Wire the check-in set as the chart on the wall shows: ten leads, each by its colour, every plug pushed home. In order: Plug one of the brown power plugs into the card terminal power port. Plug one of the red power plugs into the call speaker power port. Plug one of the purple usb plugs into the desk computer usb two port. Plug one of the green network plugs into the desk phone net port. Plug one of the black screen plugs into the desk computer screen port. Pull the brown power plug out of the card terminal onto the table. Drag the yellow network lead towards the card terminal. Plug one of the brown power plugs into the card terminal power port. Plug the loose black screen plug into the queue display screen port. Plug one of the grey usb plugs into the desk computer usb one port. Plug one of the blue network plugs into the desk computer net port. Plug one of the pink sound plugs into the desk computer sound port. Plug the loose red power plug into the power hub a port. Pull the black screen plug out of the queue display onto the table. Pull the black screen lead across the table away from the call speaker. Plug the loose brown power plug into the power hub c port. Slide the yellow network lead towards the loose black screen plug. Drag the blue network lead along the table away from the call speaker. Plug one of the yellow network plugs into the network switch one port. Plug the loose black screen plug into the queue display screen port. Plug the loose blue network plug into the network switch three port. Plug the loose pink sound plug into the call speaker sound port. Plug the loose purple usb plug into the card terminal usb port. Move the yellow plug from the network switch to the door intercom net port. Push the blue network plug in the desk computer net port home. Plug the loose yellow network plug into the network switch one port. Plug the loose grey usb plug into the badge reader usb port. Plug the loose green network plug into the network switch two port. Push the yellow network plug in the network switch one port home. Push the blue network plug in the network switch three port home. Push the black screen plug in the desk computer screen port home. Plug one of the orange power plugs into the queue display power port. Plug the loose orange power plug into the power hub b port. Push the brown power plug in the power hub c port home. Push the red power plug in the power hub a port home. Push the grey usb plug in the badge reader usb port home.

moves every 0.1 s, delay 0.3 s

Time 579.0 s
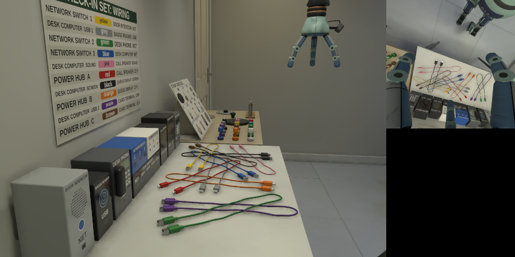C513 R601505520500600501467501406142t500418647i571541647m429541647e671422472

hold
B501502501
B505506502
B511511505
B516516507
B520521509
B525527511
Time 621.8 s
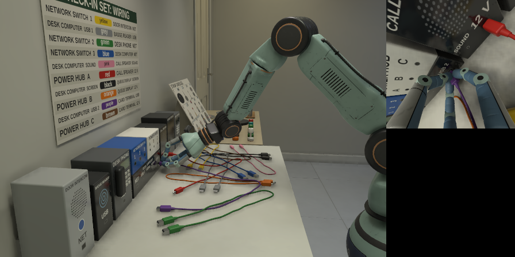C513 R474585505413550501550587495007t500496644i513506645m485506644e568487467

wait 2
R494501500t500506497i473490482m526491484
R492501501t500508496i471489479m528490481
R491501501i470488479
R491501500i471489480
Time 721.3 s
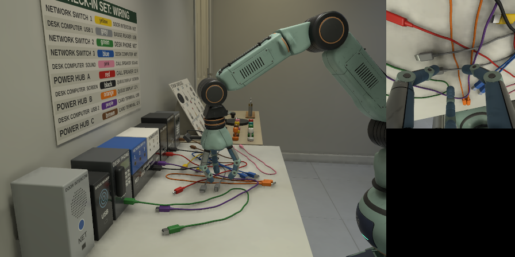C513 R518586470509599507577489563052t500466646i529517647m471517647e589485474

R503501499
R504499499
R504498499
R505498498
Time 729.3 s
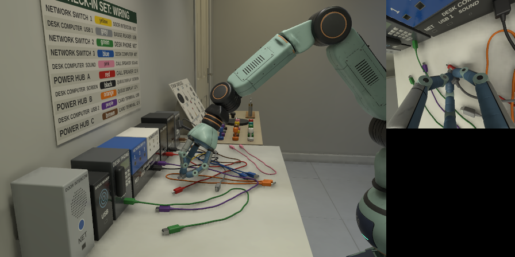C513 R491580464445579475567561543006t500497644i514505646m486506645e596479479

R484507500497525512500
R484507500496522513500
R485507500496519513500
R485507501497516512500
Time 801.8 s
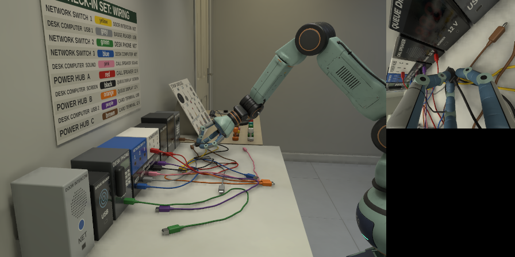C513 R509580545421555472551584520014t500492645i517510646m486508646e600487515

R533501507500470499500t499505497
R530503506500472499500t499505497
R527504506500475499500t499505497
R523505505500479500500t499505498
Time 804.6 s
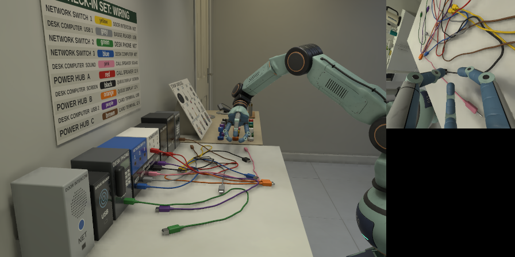C513 R540576548483564425501576565028t500480646i520512647m481511646e596501529

R483495473516474509500t500499501i501500501m498501501
R484496473516475509500i501500501m499500501
R484496472515474509500
R484498472516474509500t500499500
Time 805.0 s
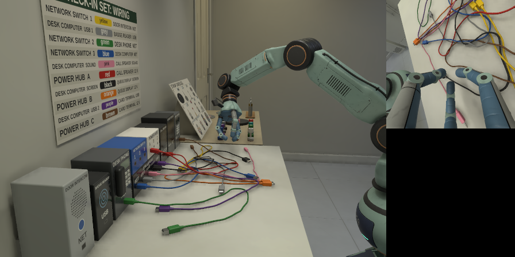C513 R533574538500579439465557574020t500482646i516509645m484509645e592496517

R484499473516475509500
R485499473515475508500
R486500474515476508500
R488501477514477508500
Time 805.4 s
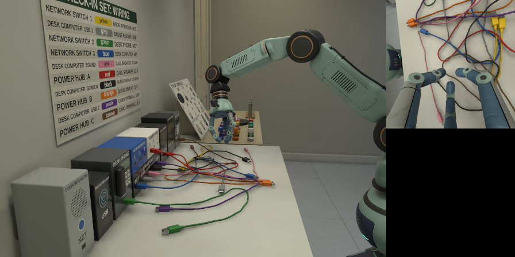C513 R525573525508593464427530562024t500480647i517510647m482510647e591489504

R490502480512479508500
R491503484510482507500
R493503487509485505500
R495504491507489504500
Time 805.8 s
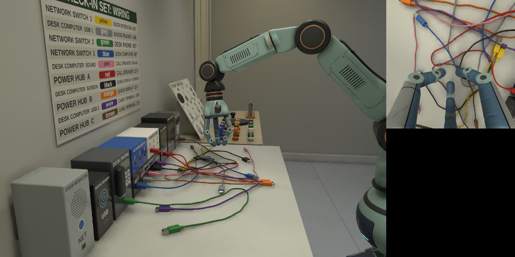C513 R520573516506599485409512539024t500480647i517510647m483510647e593484494

R497505493505492503500
R498504496
hold
R500500500500500500500
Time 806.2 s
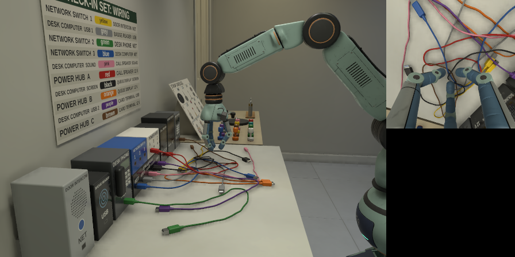C513 R517575511501600498402501520024t500480647i517510647m483510647e595481489

hold
R500502500t500501500i499500500
R496510502500501500500t500504498i495497498m505498498
R492518503500502500500t500502500i498499500m502499500
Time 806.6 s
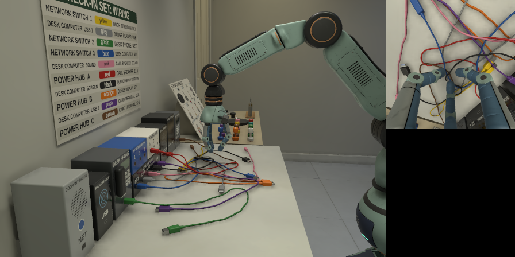C513 R517575511500600500402500518024t500480647i517510647m483510647e595481489

R492521502500502500500t500503499i495497498m505498498
R494519501501502500500t500507498i491495496m508495496
R497515501t500499501i501501501m499500501
R499513501500501501500
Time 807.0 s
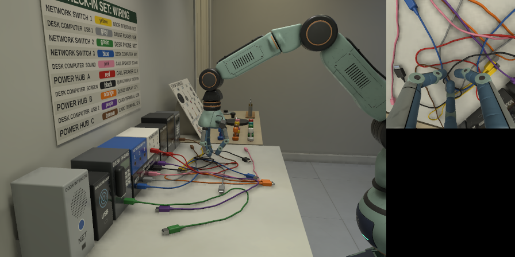C513 R514582511500600499402500520018t500483646i514508646m486508646e591485490

R500509501
R500506500t500499500
hold
R500501500
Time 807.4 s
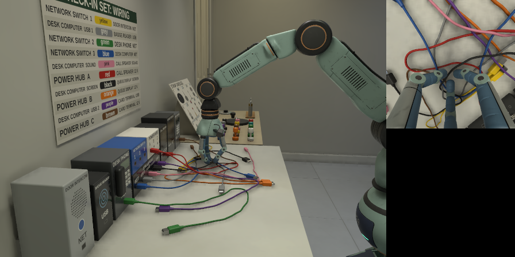C513 R513588512500600500402500522018t500483647i514508647m485508646e589487491

Rt500505500i495497500m504498500
hold
Rt500505500i495497500m505498500
Rt500505500i495497500m505498500
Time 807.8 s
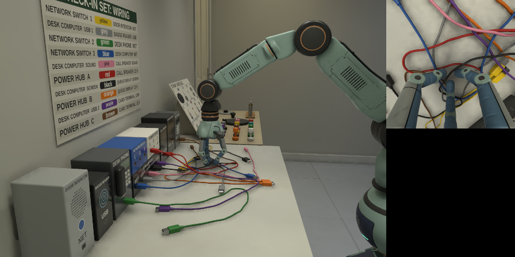C513 R513588512500600500402500522017t500484646i514508647m485508647e588487491

Rt500505500i495497500m505497500
Rt500505500i494496499m505497500
Rt500506499i493496498m506496499
Rt500508499i492495498m507496499
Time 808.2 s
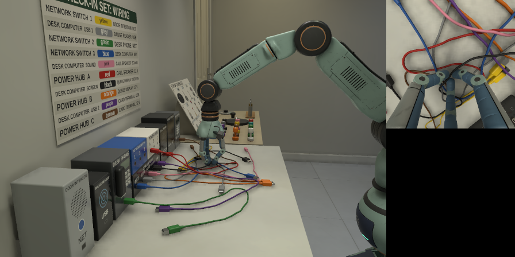C513 R513588512500600500402500522007t500489647i510506648m490506648e588487491

Rt500504498i495497497m505497497
Rt500509496i489493494m511493494
Rt500514493i483490490m517490490
Rt500516492i480488488m519489488
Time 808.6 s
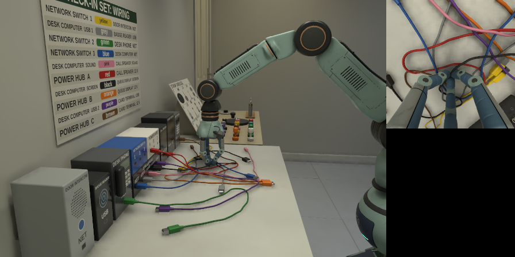C513 R513588512500600500402500522004t500490649i509505649m491505649e588487491

hold
R501501499
hold
R501500500
Ri481489488
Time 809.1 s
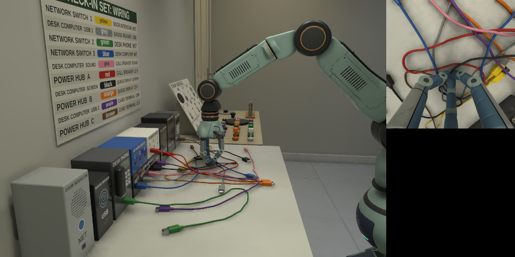C513 R513589512500600500402500522000t500492648i507504649m495505648e588487491

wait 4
R501498500
R501496500
R500493500
R500491500
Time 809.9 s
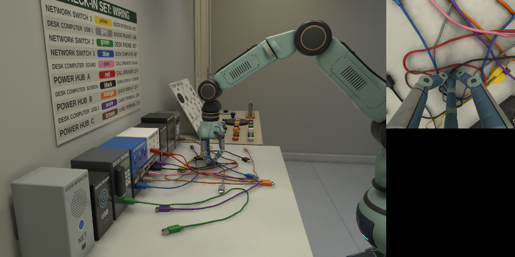C513 R514589512500600500402500522000t500492648i507504649m495505648e589487491

R500491500
R500492500
R500495500
hold
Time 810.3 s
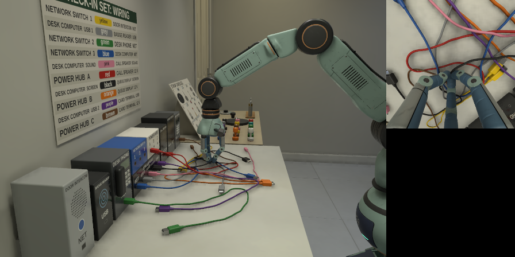C513 R514585512500600500402500522000t500493648i507504649m495505648e590485490

hold
R499495500
R497489500
R496485499
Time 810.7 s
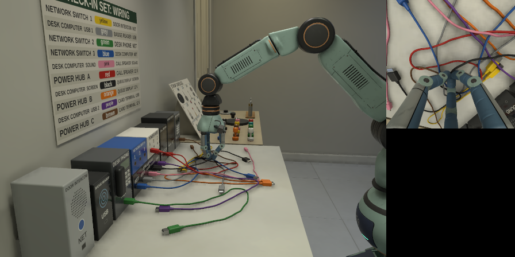C513 R514584512500600500402500522000t500493648i507504649m495505648e590485490

R495482498
R493479497
R491476496
R491477494
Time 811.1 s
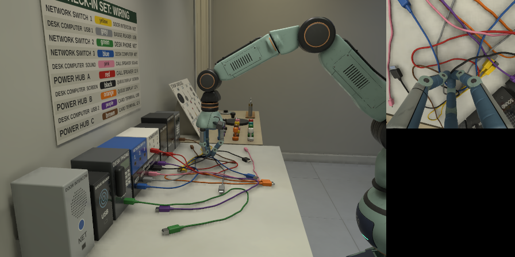C513 R512577511500600500402500522000t500493648i507504649m495505647e591484490

R490477492
R489477491
R489478490
R488479488
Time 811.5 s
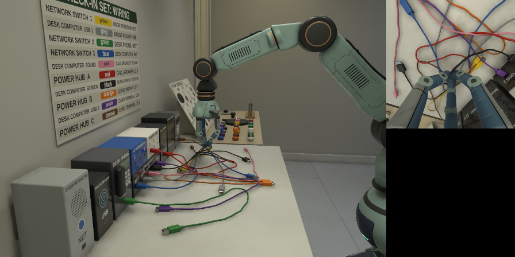C513 R509568509500600500402500522000t500493648i507504649m495505647e591484489

R488481487
R488482485
R487483484
R487485482
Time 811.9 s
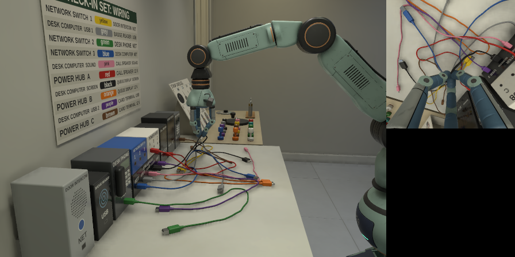C513 R503558504500600500402500522000t500493648i507504649m495505647e588486487

R487488481
R487489480
R487491479
R488494478
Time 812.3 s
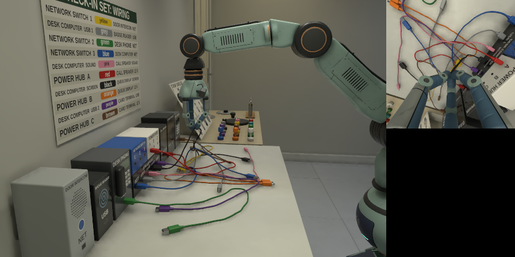C513 R498552497500600500402500522000t500493648i507504649m495505647e584490484

R490497479
R491499482
R493500484
R494502487
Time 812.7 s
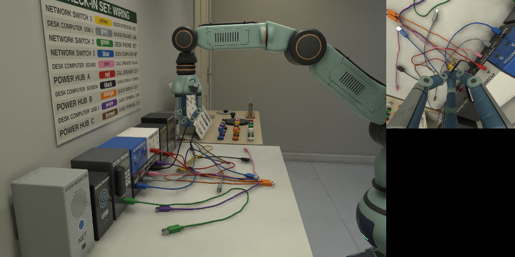C513 R493548488500600500402500522000t500493648i507504649m496505647e579495481

R496501490
R498501494
hold
hold
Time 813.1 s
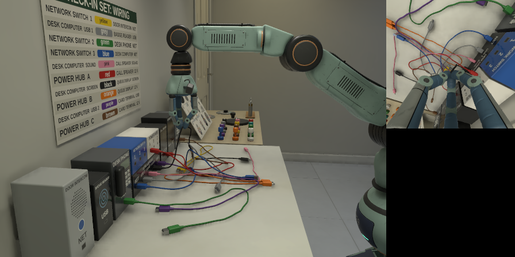C513 R490549481500600500402500522000t500493648i507504649m496505647e576499478

hold
R503500506
R506502511
R510504515
